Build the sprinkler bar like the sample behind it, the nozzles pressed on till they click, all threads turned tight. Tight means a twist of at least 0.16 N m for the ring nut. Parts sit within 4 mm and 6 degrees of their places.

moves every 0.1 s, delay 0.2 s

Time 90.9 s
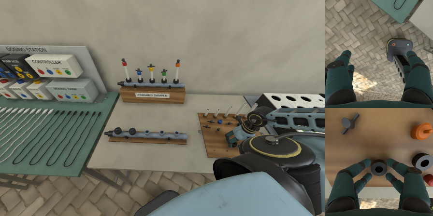C547 R597641317500600500600500496031t519476631i519523631m481523631r481476631e615531266 L385581244500600500587500548112t519566631i519434631m481434631r481566631e386553173 E471547

Rt500506500i500493500m500494500r500506500
Rt500512500i500488500m500488500r500513500
Rt500507500i500494500m500493500r500507500
Rt500505498i500493497m500493498r500507497
Rt500506497i500488495m500489495r500511495
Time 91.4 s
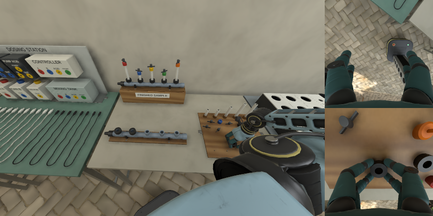C547 R597642317500600500600500496017t519484632i519517632m481517631r481483632e615532267 L385581244500600500587500548112t519566631i519434631m481434631r481566631e386553173 E471547

Rt500510496i500483493m500484493r500516493
Ri500485494m500486494r500515494
hold
hold
R500492500
R497485501500498500500
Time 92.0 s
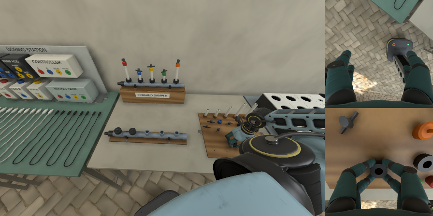C547 R597642317500600500600500496012t519486630i519514630m481514630r481485630e615532267 L385581244500600500588500548112t519566631i519434631m481434631r481566631e386553173 E471547

R480477505500491500500e500497493
R460473510500482500500
R441474518500473500500
R430478523500466500500
R424482527500460500500
